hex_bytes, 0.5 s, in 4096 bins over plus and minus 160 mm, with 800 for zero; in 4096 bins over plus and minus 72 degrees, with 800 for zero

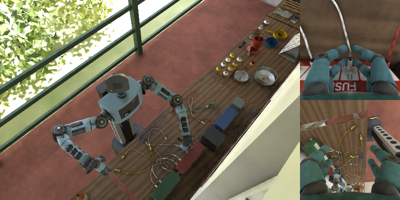R -372 1457 386, 21 96 16, -58 -1 81, 88, tips 19 -52 131, 19 52 131, -19 52 131, -19 -52 131. L 212 1749 597, 0 100 0, 70 0 72, 10, tips 19 13 131, 19 -13 131, -19 -13 131, -19 14 131. Base. Camera 2594, -4 85 53, 100 5 0

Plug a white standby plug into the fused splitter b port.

800800800800800800356800800800800800800800800800800800800800800800800800800FF280079E8028008578028007DD804800819804800800800
